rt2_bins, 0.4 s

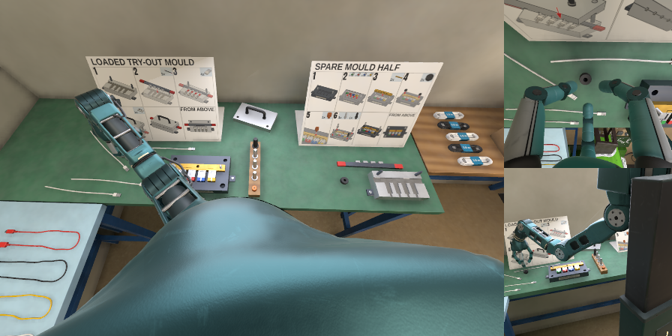R 579 317 76, 0 -2 -100, -69 -72 2, 40, tips 0 -28 152, 25 14 152, -25 14 152. Base. Camera 92 -15 660, 45 -11 -89, -24 -97 0

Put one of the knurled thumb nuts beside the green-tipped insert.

0 129 130 116 131 128 129 186 128 128 128 128 128 128 128 128 128 128 128 128
